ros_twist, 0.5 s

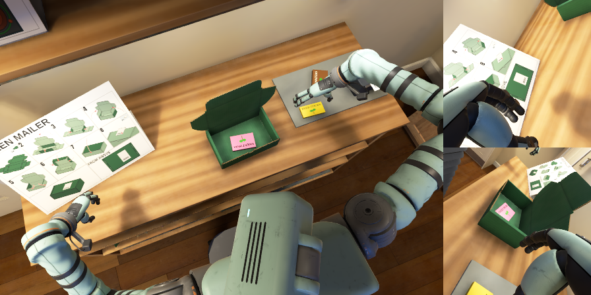R 473 -339 943, 0 0 -100, 22 98 0, 81, tips 13 -16 100, 17 95 101, 3 95 102. L 373 420 961, 0 0 -100, -91 42 0, 31, tips 13 -17 104, 18 -61 105, 3 -61 105. Base. Camera 132 82 1826, 32 -9 -94, -34 -94 -3

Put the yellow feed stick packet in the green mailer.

right_twist: {linear: {x: 0.020, y: -0.057, z: -0.033}, angular: {x: 0.00, y: -0.01, z: 0.24}}
right_gripper: {position: 0.081}
right_thumb: {thumb_x: 0.000, thumb_y: 0.000, thumb_z: 0.000}
right_index: {index_x: 0.000, index_y: 0.000, index_z: 0.000}
right_middle: {middle_x: 0.000, middle_y: 0.000, middle_z: 0.000}
left_twist: {linear: {x: 0.000, y: 0.000, z: 0.000}, angular: {x: 0.00, y: 0.00, z: 0.00}}
left_gripper: {position: 0.031}
left_thumb: {thumb_x: 0.000, thumb_y: 0.000, thumb_z: 0.000}
left_index: {index_x: 0.000, index_y: 0.000, index_z: 0.000}
left_middle: {middle_x: 0.000, middle_y: 0.000, middle_z: 0.000}
cmd_vel: {linear: {x: 0.000, y: 0.000}, angular: {z: 0.000}}
